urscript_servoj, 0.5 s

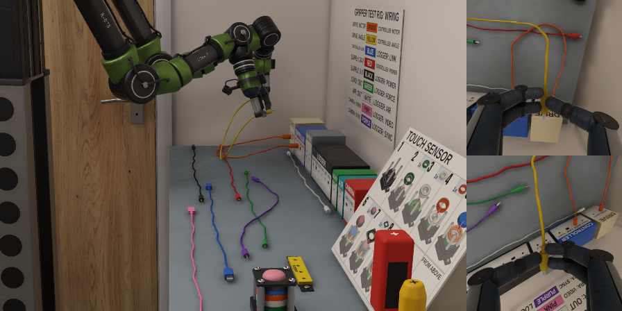R joints -39 22 91 -28 -111 -45, 566 103 181, 42 33 -85, 7 92 39, 4, tips 0 -12 126, 12 9 129, -12 10 129. L joints 10 21 95 -42 -107 -110, 561 376 183, 0 0 -100, -10 99 0, 2, tips 0 10 126, 12 -9 130, -12 -10 130. Torso joints 750. Base. Camera 489 -1832 527, -1 97 -23, 100 1 1
servoj([-0.6729, 0.3841, 1.5939, -0.4841, -1.9315, -0.7913]) # right
rq_move(246) # right
set_thumb([0.000, -0.012, 0.126]) # right
set_index([0.012, 0.009, 0.129]) # right
set_middle([-0.012, 0.010, 0.129]) # right
servoj([0.1734, 0.3601, 1.6566, -0.7330, -1.8660, -1.9178]) # left
rq_move(251) # left
set_thumb([0.000, 0.010, 0.126]) # left
set_index([0.012, -0.009, 0.130]) # left
set_middle([-0.012, -0.010, 0.130]) # left
set_torso([0.750])
set_base([0.000, 0.000, 0.0000])

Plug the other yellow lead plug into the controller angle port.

servoj([-0.6719, 0.4284, 1.4281, -0.4846, -1.9178, -0.7854]) # right
rq_move(255) # right
set_thumb([0.000, -0.002, 0.120]) # right
set_index([0.012, 0.002, 0.125]) # right
set_middle([-0.012, 0.001, 0.125]) # right
servoj([0.1712, 0.3501, 1.4597, -0.6912, -1.6662, -1.8377]) # left
rq_move(255) # left
set_thumb([0.000, 0.001, 0.120]) # left
set_index([0.012, -0.001, 0.126]) # left
set_middle([-0.012, 0.000, 0.125]) # left
set_base([0.000, 0.000, -0.0001])
